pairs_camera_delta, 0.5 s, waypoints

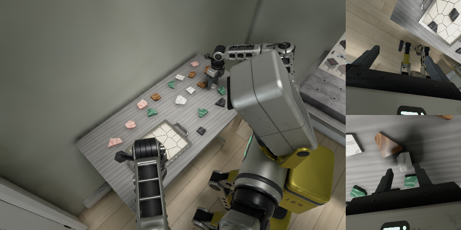R 235 -192 1260, -1 58 82, 67 -61 43, 52. L -63 208 692, 0 58 82, 46 -73 51, 110. Base. Camera 1766, 0 -58 -82

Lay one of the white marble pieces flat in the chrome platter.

R: position x=+3 y=+5 z=+11 rotation rx=-0.2 ry=-1.7 rz=-3.0 | L: position x=+0 y=+0 z=+0 | base forward=+0 left=+0 turn_left=+0.0
